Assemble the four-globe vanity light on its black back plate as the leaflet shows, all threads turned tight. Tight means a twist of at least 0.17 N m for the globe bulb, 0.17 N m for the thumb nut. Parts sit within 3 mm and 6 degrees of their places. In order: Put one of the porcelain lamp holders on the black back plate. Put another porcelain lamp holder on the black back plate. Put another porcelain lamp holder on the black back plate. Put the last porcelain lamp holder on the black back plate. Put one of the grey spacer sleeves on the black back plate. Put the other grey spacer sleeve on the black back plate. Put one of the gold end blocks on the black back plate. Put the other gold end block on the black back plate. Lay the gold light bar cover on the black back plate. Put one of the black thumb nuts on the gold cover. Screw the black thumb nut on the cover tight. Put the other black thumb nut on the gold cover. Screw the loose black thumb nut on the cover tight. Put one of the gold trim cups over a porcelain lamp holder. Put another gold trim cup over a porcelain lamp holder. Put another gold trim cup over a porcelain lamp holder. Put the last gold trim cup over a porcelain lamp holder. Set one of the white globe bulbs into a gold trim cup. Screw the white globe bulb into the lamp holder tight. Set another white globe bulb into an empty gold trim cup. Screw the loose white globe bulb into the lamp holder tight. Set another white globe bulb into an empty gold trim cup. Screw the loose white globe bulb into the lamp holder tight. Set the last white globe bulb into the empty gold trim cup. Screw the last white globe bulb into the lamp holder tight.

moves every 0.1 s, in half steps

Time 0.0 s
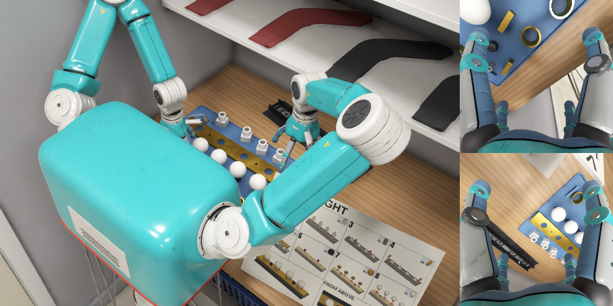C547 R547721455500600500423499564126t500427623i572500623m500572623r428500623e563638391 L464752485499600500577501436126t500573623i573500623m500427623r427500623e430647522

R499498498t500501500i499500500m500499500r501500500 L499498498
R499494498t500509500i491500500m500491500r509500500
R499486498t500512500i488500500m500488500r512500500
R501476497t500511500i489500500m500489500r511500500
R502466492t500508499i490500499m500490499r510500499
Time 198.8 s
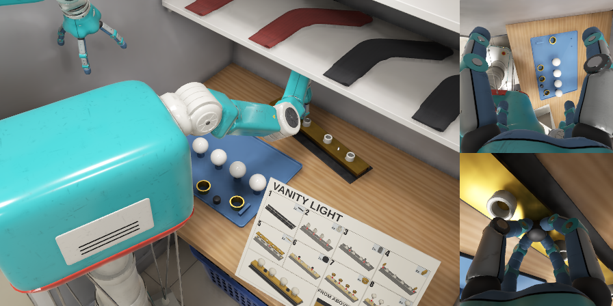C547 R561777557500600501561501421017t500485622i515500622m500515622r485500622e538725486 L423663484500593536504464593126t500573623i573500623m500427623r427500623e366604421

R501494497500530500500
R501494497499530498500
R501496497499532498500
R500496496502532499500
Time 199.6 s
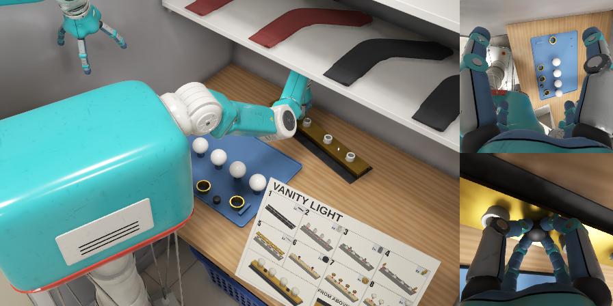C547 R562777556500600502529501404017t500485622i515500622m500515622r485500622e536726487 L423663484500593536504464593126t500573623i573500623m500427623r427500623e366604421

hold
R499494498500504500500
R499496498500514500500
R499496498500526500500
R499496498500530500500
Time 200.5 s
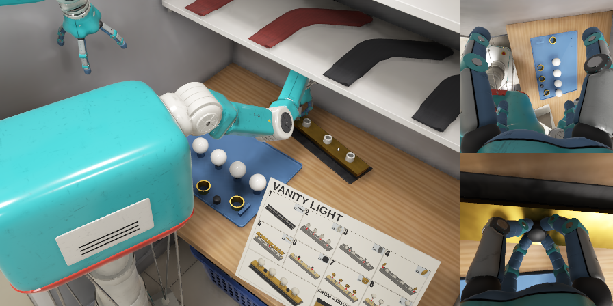C547 R561777556500600501497501400017t500485622i515500622m500515622r485500622e534728488 L423663484500593536504464593126t500573623i573500623m500427623r427500623e366604421

hold
hold
R500496500500502500500
hold
R500494500500500500500t500512494i483499491m500483491r517499491
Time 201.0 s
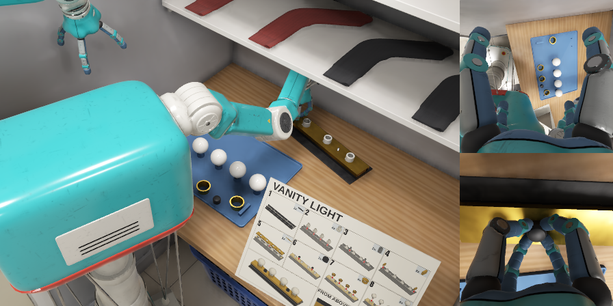C547 R561777556500600501494501400017t500485622i515500622m500515622r485500622e534728488 L423663484500593536504464593126t500573623i573500623m500427623r427500623e366604421

R500490500500494500500t500499500i499500500m500499500r501500500
R500488500500472500500t500498500i501500500m500501500r499500500
R500488500500438500500t500497500i502500500m500502500r498500500
R500488500500414500500t500498499i502500499m500502499r497500499
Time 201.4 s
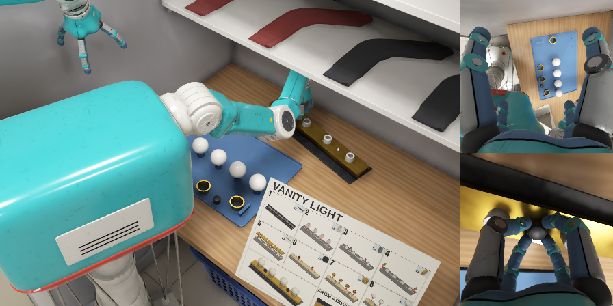C547 R561775556500600501527501404024t500482623i519500623m500519623r482500623e535727487 L423663484500593536504464593126t500573623i573500623m500427623r427500623e366604421

R502492499500406500500m500501499e524482489
R501496497500406500500t500499500m500501499e524482489
R501494497498404501500i501500500
R500494500498404501500t500498501i502500501m500501501r499500501
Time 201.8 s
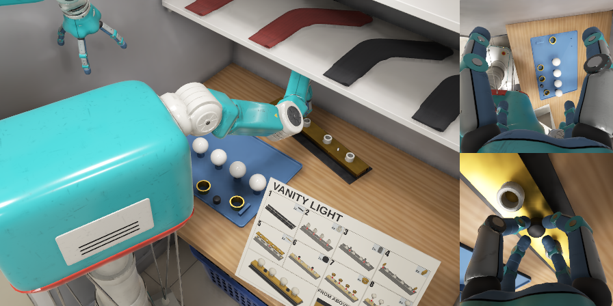C547 R561774556500600501583500445026t500481622i519500622m500520622r481500622e540723485 L423663484500593536504464593126t500573623i573500623m500427623r427500623e366604421

R502494499500406500500m500502501r498500501
R501498497500418500500
R501504497500444500500t500499500i501500500
R500506500500470500500t500499500i501500500
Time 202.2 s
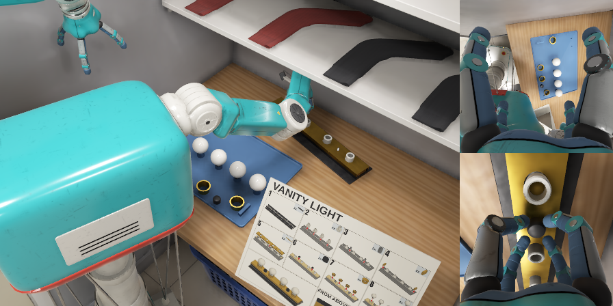C547 R561775556500600501600500494029t500479623i521500623m500521623r479500623e542721484 L423663484500593536504464593126t500573623i573500623m500427623r427500623e366604421

R500502500
hold
hold
R501500497500504500500t500504500i496500500m500496500r504500500
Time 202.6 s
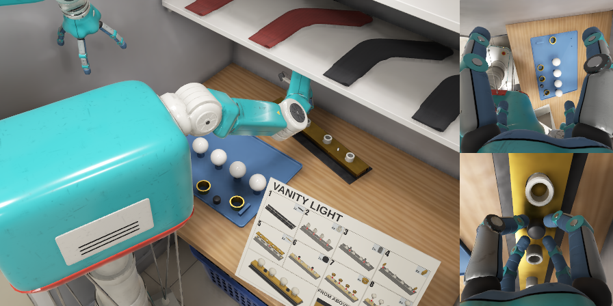C547 R561776556501600501600500496029t500479623i521500623m500521623r479500623e542721484 L423663484500593536504464593126t500573623i573500623m500427623r427500623e366604421

R499502498500508500500i495500500m500495500r505500500
R499500498500520500500t500505500i495500500m500495500
R500498500500534500500t500505500i495500500m500495500r505500500
R500498500500546500500t500501500i498500500m500498500r501500500
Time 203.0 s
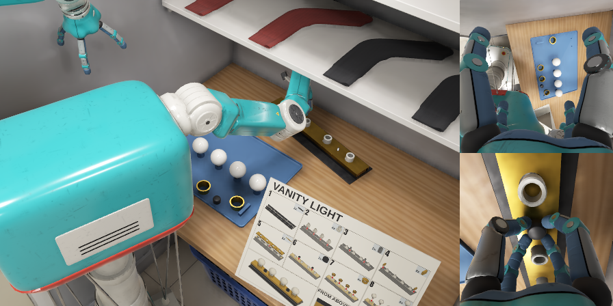C547 R561776556500600501597500477022t500483624i518500624m500518624r483500624e541722485 L422663484500593536504464593126t500573623i573500623m500427623r427500623e366604421

R500500500501554502500t500509495i485500493m500486493r514500493
R501500497500558500500t500517490i475500484m500474484r525500484
R501500497500554500500t500518489i473500483m500473482r526500483
R502498499500534500500t500519488i471500480m500472480r527500481
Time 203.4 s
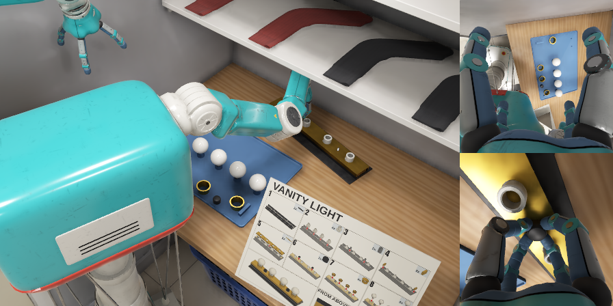C547 R561777556500600501581501441018t500484622i516500623m500516623r485500622e539724485 L423663484500593536504464593126t500573623i573500623m500427623r427500623e366604421

Rt500521487i470500478m500470478r529500479
R499496498500498500500t500521486i469500477m500469477r530500478
hold
R501496497500498500500
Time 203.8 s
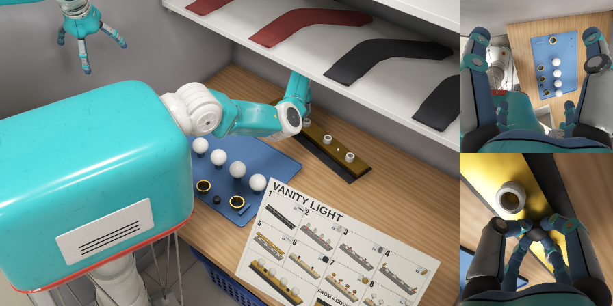C547 R561777556500600501581501441017t500485622i516500622m500516622r485500622e539724486 L423663484500593536504464593126t500573623i573500623m500427623r427500623e366604421

hold
hold
R499496498500514500500
R499496498500528500500
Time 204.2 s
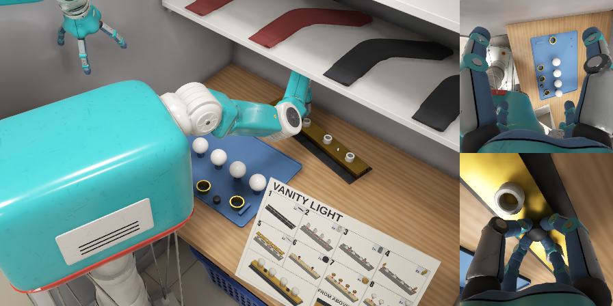C547 R561777556500600501577501436017t500485622i516500622m500515622r485500622e539724486 L423663484500593536504464593126t500573623i573500623m500427623r427500623e366604421

R499496498500534500500
R499498498500532500500
R499498498500524500500
R499498498500518500500
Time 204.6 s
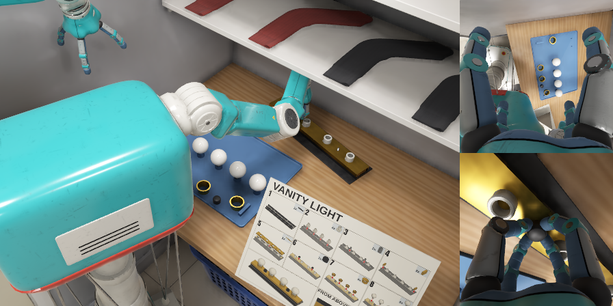C547 R561777556500600501563501422017t500485622i516500622m500515622r485500622e538725486 L423663484500593536504464593126t500573623i573500623m500427623r427500623e366604421

R499498498500514500500
R499496498500512500500
R499496498500512500500
R499498498500512500500
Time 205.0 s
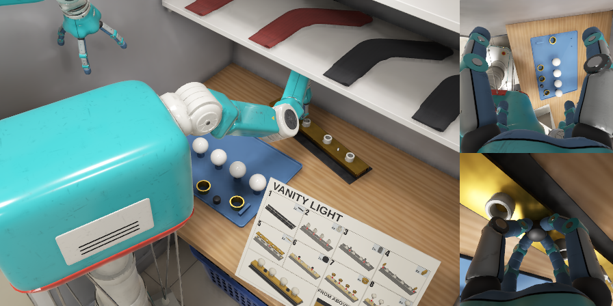C547 R561777556500600501556501417017t500485622i516500622m500515622r485500622e537725486 L423663484500593536504464593126t500573623i573500623m500427623r427500623e366604421

R499496498500500500500
hold
R499496498500498500500
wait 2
Rt500518489i473500482m500473482r526500483
Rt500508496i487500494m500488494r512500494
Rt500499500i501500500m500501500r499500500
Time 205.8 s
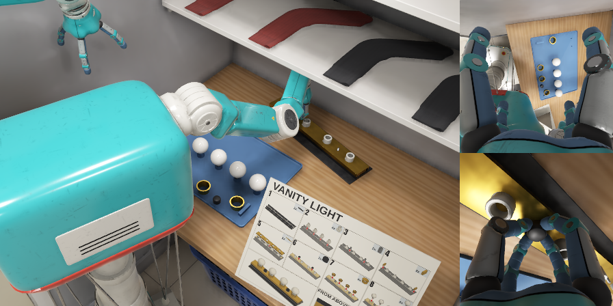C547 R561777556500600501558501418018t500484622i517500623m500516622r485500622e537726486 L423663484500593536504464593126t500573623i573500623m500427623r427500623e366604421

Rt500498500i501500500m500502500r498500500
Rt500497500i502500500m500502500r497500500
R502498499
Rm500501500
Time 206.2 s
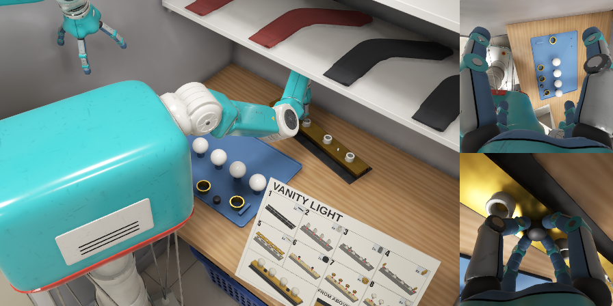C547 R561777556500600501558501418023t500481622i519500623m500517622r482500622e537726486 L422663484500593536504464593126t500573623i573500623m500427623r427500623e366604421

Rt500501500i500500499m500502500
hold
R500490500
R500478500
R495464496m500502500
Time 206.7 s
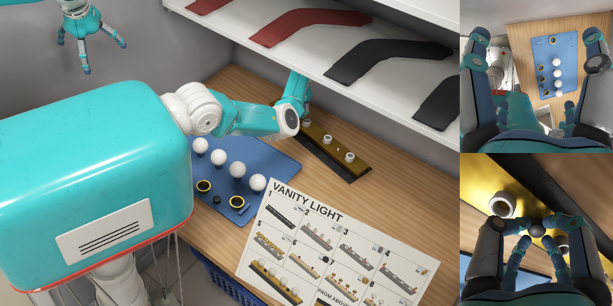C547 R561774556500600501557501418024t500482622i519500622m500519623r482500622e538725486 L423663484500593536504464593126t500573623i573500623m500427623r427500623e366604421

R484456488t500499500i501500500r499500500
R472458474t500498501i501500501r498500501
R466464459498500501500t500497501i502500501m500502501r497500501
R467472452e511518453
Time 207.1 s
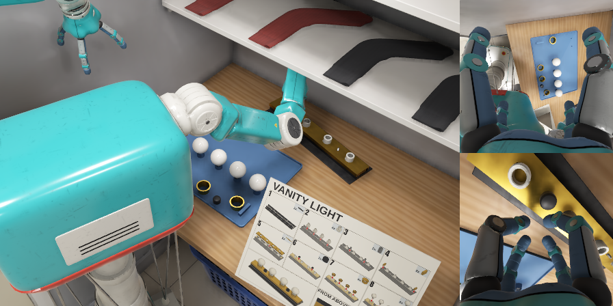C547 R555766549500600501558501418027t500480623i521500623m500521623r480500623e539727480 L422663484500593536504464593126t500573623i573500623m500427623r427500623e366604421

R471480452e519506448
R480490461t500499500e521498456
R489494472e516496471
R495496487e508496486
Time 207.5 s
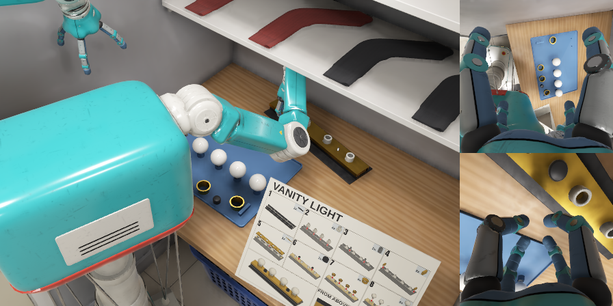C547 R551764542500600500558500419029t500479623i521500623m500521623r479500623e543728471 L423663484500593536504464593126t500573623i573500623m500427623r427500623e366604421

hold
hold
R500498500500502500500
hold
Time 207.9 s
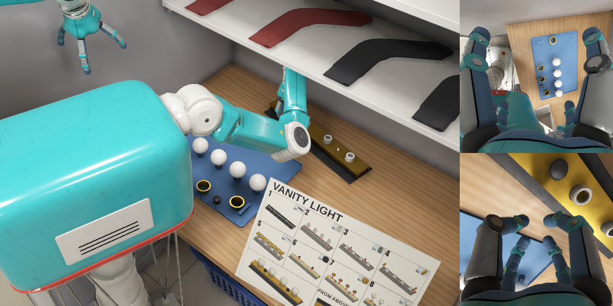C547 R551764542500600500557500418029t500479623i521500623m500521623r479500623e544728470 L423663484500593536504464593126t500573623i573500623m500427623r427500623e366604421

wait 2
R502500499
Re499494498 L500500500e501492502
Re498488497 Le500484504
Re495482496 Le500478504
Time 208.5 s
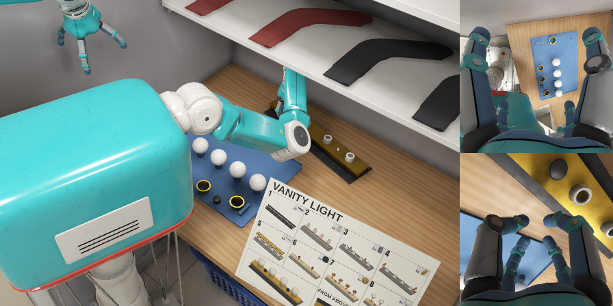C547 R551764542500600500557500418029t500479623i521500623m500521623r479500623e543726470 L422663484500593536504464593126t500573623i573500623m500427623r427500623e366602421

R499500498e494480497 L501500497e503474505
Re491476496 Le504470507
Re491474496 Le504468507
R501500497e492472498 Le505466509
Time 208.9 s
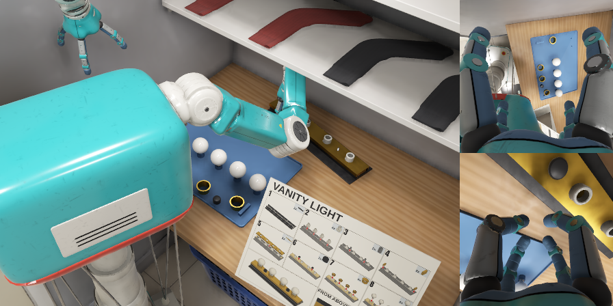C547 R551764542500600500557500418029t500479623i521500623m500521623r479500623e542721469 L423663484499593536503464593126t500573623i573500623m500427623r427500623e366596423

Re490472499 Le505466509
Re490472499 L502498499e508468510
R501498497499498498500e491472500 Le508470510
Re491476500 Le507474508
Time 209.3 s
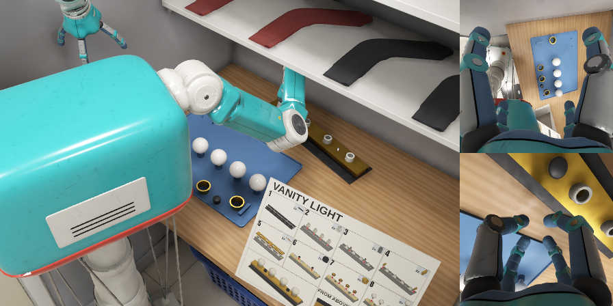C547 R551764541500600500558500418029t500479623i521500623m500521623r479500623e540715469 L423663484499593536503464593126t500573623i573500623m500427623r427500623e368589425

R500496500500500500500e494480501 Le506476506
Re496484500 Le505482504
L502496499
hold
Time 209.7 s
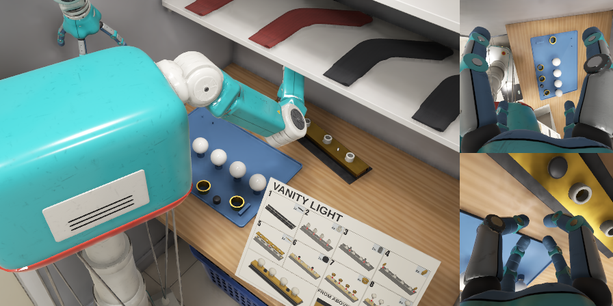C547 R551764542500600500558500418029t500479623i521500623m500521623r479500623e539711469 L422663484499593536503464593126t500573623i573500623m500427623r427500623e369585426

hold
hold
R495494498500496500500
R487492498500490500500
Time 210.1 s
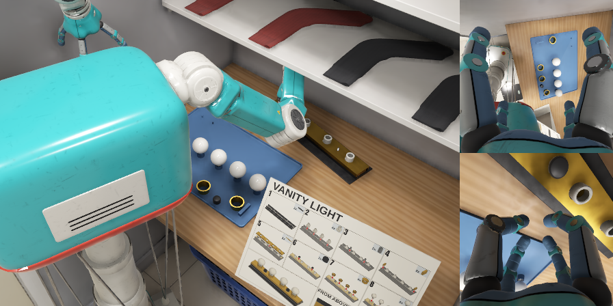C547 R550764542500600500558500419029t500479623i521500623m500521623r479500623e539712469 L423663484499593536503464593126t500573623i573500623m500427623r427500623e369585426

R475494496500482500500
R465494494501474497500
R457492492501468497500 L499498498
R452492492499466498500
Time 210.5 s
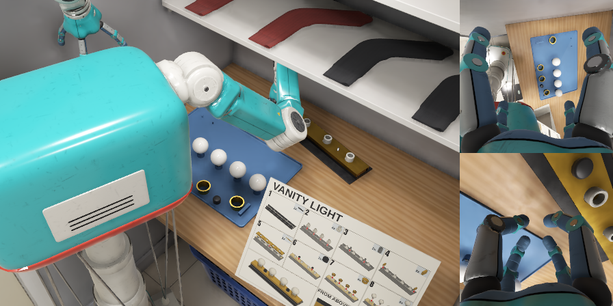C547 R543763540502600500572499431029t500479623i521500623m500521623r479500623e539712466 L423663484499593536503464593126t500573623i573500623m500427623r427500623e369585426

R452492492499466498500
R451492490498464497500
R452492488496464497500
R454492487496466497500
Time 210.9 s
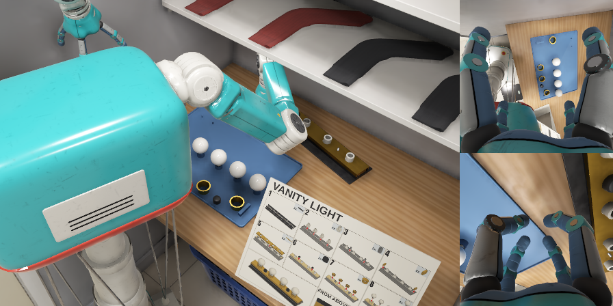C547 R532762538504600500588496453029t500479623i521500623m500521623r479500623e539713465 L422663484499593536503464593126t500573623i573500623m500427623r427500623e369585425

R456492486496466497500
R456492483496466497500e504492495
R454492480496464497500e506490494
R455494477496464497500
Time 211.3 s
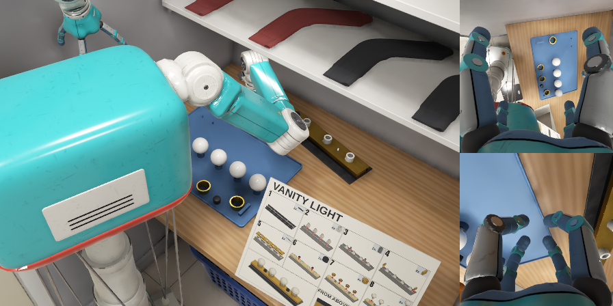C547 R523761534507600499597493478029t500479623i521500623m500521623r479500623e540712464 L423663484499593536503464593126t500573623i573500623m500427623r427500623e369584426

R457494476495464498500
R459494472494466497500
R460494469494466497500
R462494468495464498500
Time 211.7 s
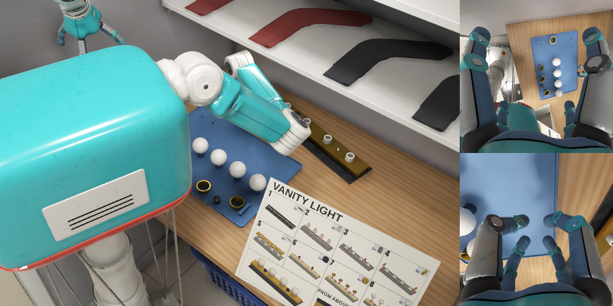C547 R514760528511599497599490505029t500479623i521500623m500521623r479500623e541711463 L422663484499593536503464593126t500573623i573500623m500427623r427500623e369585426

R464496468495464498500
R465496469495466498500
R464496468495466498500
R463498466496466500500
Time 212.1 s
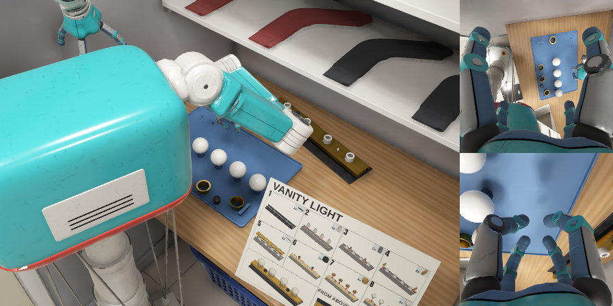C547 R506760520513599497594488531029t500479623i521500623m500521623r479500623e542710462 L423663484499593536503464593126t500573623i573500623m500427623r427500623e369585426

R464500465497466502500
R466500464495466503500
R469500465495466503500
R469500465497466502500
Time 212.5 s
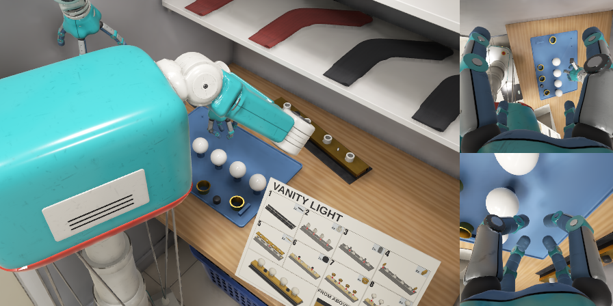C547 R498760513513599497583491555029t500479623i521500623m500521623r479500623e543709461 L423663484499593536503464593126t500573623i573500623m500427623r427500623e369585426

R471500461497464504500e513488495
R474502457498464505500
R479504454497466506500
R484502454497466506500
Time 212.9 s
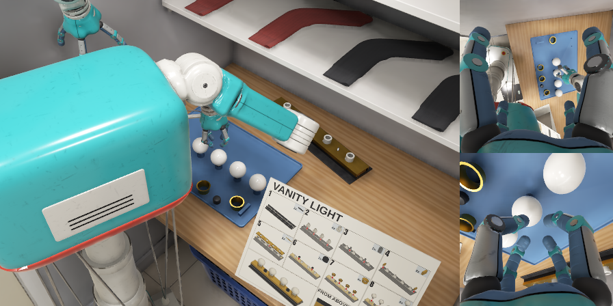C547 R493761503511599499565494575029t500479623i521500623m500521623r479500623e545707459 L422663484499593536503464593126t500573623i573500623m500427623r427500623e369585426

R488502454498466508500
R493504451498464508500
R498504451498464505500
R501504452497466506500
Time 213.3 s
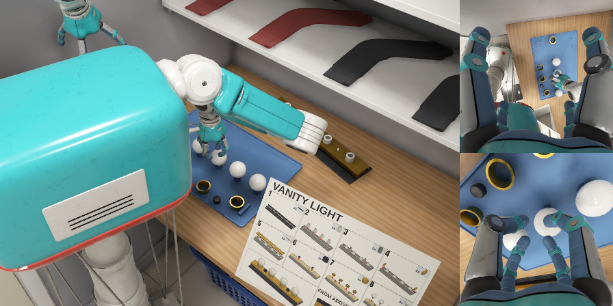C547 R491762493506600499543498590029t500479623i521500623m500521623r479500623e550702454 L423663484499593536503464593126t500573623i573500623m500427623r427500623e369585426

R505504451498464508500
R508504452498464508500
R510502451498466508500
R511502450498466508500
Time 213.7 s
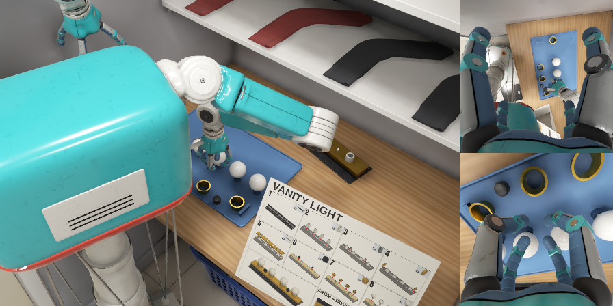C547 R492764482500600498518502598029t500479623i521500623m500521623r479500623e555694449 L423663484499593536503464593126t500573623i573500623m500427623r427500623e369585426

R512504452499464507500
R513506454499464507500
R514512460499468507500
R516518466499472507500
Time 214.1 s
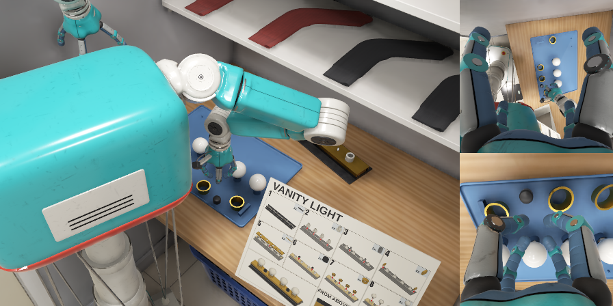C547 R495766472495600497492502600029t500479623i521500623m500521623r479500623e559685445 L422663484499593536503464593126t500573623i573500623m500427623r427500623e369585426

R513520474500478504500
R509518483499486503500
R505510493
hold
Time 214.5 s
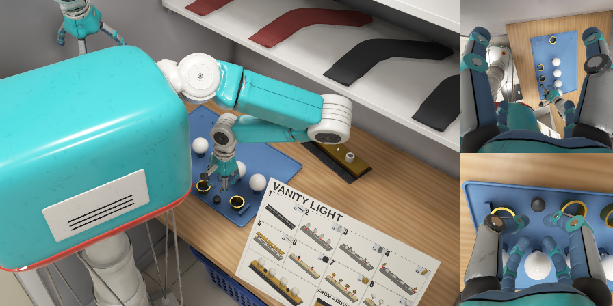C547 R497770468493600496480502598029t500479623i521500623m500521623r479500623e560682444 L423663484499593536503464593126t500573623i573500623m500427623r427500623e369585426

R500498500500500500500
hold
R499500498
R498506497
R495516496
R491528491502500499500
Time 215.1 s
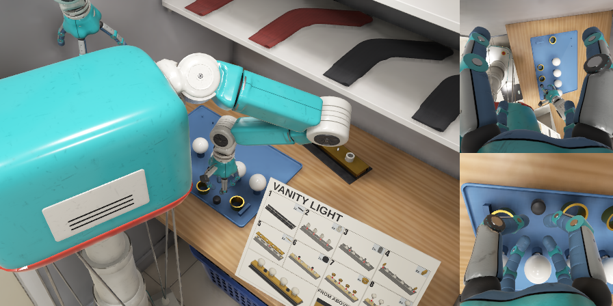C547 R497772468493600496480502598029t500479623i521500623m500521623r479500623e559684444 L423663484499593536503464593126t500573623i573500623m500427623r427500623e369585426

R487538489504500500500
R487542489
R491540491
R495532496
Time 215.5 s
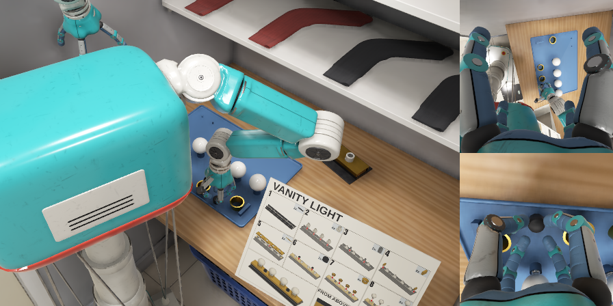C547 R494781466493600498480500598029t500479623i521500623m500521623r479500623e556692440 L423663484499593536503464593126t500573623i573500623m500427623r427500623e369585426

R498520497
R499508498
hold
hold
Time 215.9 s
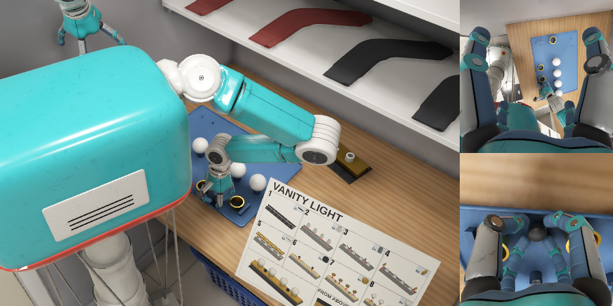C547 R494784466493600498480500598029t500479623i521500623m500521623r479500623e555694439 L423663484499593536503464593126t500573623i573500623m500427623r427500623e369585426

hold
Rt500505500i496500500m500495500r505500500
R500498500
Ri495500500m500494500
Rt500505500i495500500m500494499r505500500
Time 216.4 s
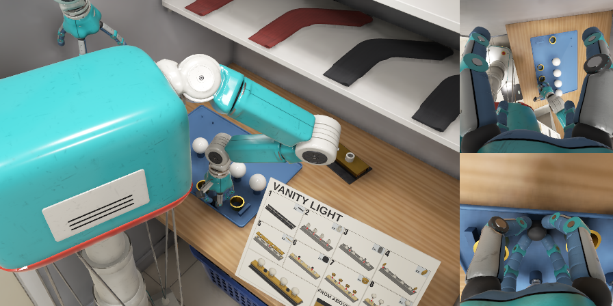C547 R494784466493600498480500598022t500482623i518500623m500518624r482500623e555694439 L423663484499593536503464593126t500573623i573500623m500427623r427500623e369585426

Rt500501499i499500499m500497498r502500499
Rt500505497i493500496m500491495r508500496
Rt500509495i487500493m500485492r514500492
Rt500512494i484500491m500483491r517500491
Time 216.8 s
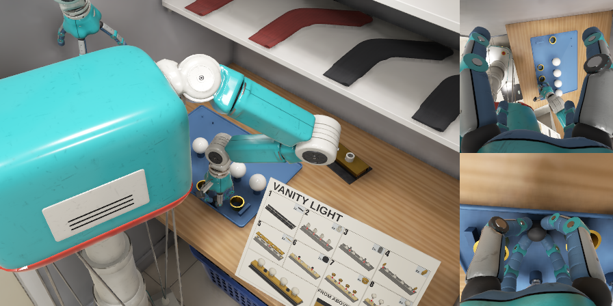C547 R494784466493600498480500598019t500484622i517500622m500516623r484500622e555694439 L423663484499593536503464593126t500573623i573500623m500427623r427500623e369585426

R500492500502500499500t500511495i485500493m500484492r516500492
R498480501
R499462510501504497500
R498444526502510495500
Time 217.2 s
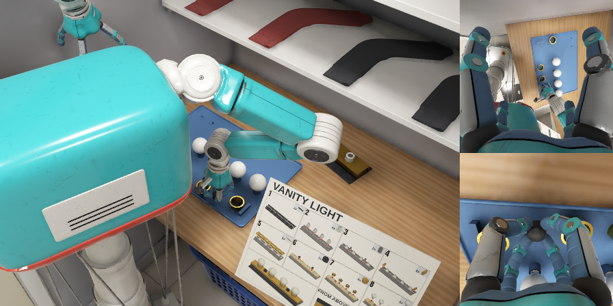C547 R493778467495600499483500598018t500484622i516500622m500516622r484500622e555693440 L423663484499593536503464593126t500573623i573500623m500427623r427500623e369585426

R498434547504516491500
R496432566507524487500e497508536
R494434581510530485500e488524545
R495444585512534484500e481534549
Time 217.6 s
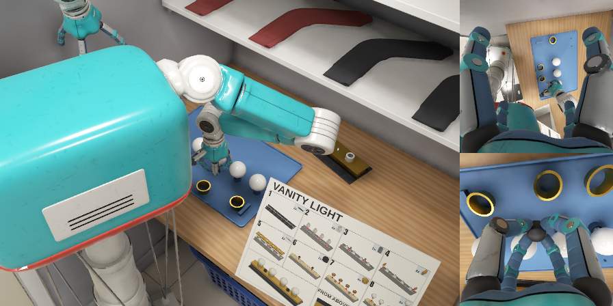C547 R493764482505600505501495600018t500484622i516500622m500516622r484500622e555694447 L422663484499593536503464593126t500573623i573500623m500427623r427500623e369585426

R499460590510534485500e474542551
R507482590511532487500e470540549
R512496592509534488500
R518502591509534491500
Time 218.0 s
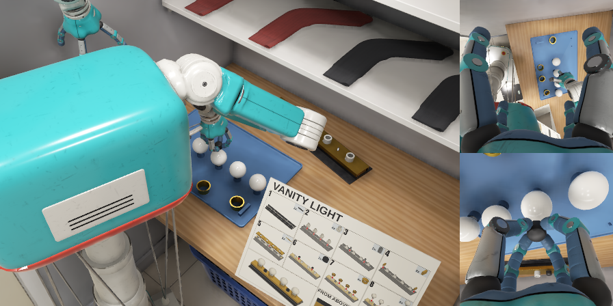C547 R495761503516598510526486596018t500484622i516500622m500516622r484500622e549702457 L423663484499593536503464593126t500573623i573500623m500427623r427500623e369585426

R524504589508532493500
R536504585504532495500
R550504578502534499500
R563504568498534505500
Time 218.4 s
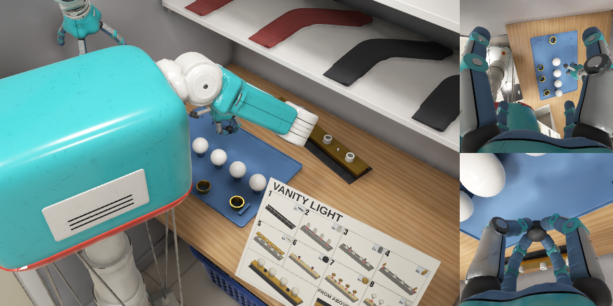C547 R504762521520598507549484586018t500484622i516500622m500516622r484500622e545706465 L422663484499593536503464593126t500573623i573500623m500427623r427500623e369585426

R576502551496532509500
R587502534497532511500
R595504518499534510500
R597504506501534511500
